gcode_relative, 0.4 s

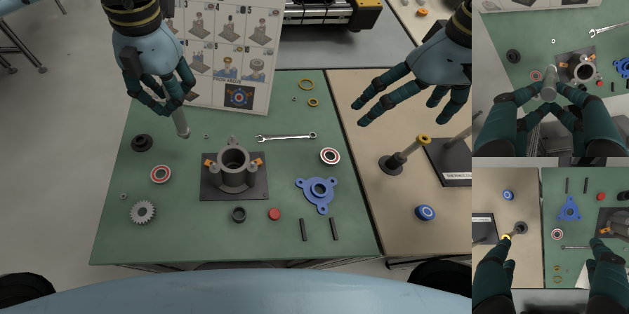R 373 -289 242, 0 -1 -100, 0 100 -1, 112, tips 19 -66 131, 19 66 131, -19 66 131, -19 -66 131. L 397 107 250, 0 1 -100, -25 -97 -1, 13, tips 18 13 130, 19 -16 131, -19 -5 130, -19 5 130. Base. Camera 120 -2 541, 49 -1 -87, -3 -100 0

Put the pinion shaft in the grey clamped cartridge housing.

T1 G91 G1 X0.0 Y-0.7 Z-0.2
T2 G91 G1 X-31.5 Y-73.1 Z18.9 A0.0 B0.0 C0.0 S0.0
